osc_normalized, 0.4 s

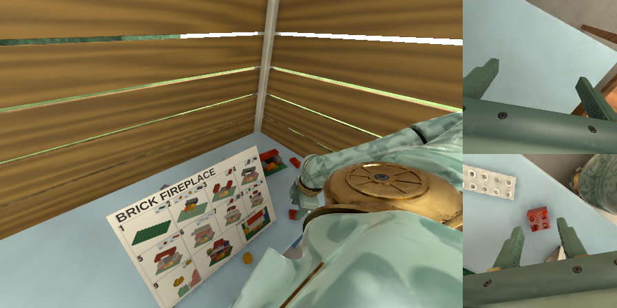R 178 -448 792, 1 0 -100, -56 83 0, 48. L 351 290 1009, 0 0 -100, -1 100 0, 110. Base. Head -48 40. Camera 155 -64 1309, 51 -57 -64, -74 -67 0

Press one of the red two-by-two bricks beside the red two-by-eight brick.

[0.004, -0.003, -0.070, -0.004, -0.001, -0.002, 0.13, 0.000, 0.000, 0.000, 0.000, 0.000, 0.000, -1.00, 0.000, 0.000, 0.000, 0.000, 0.000]
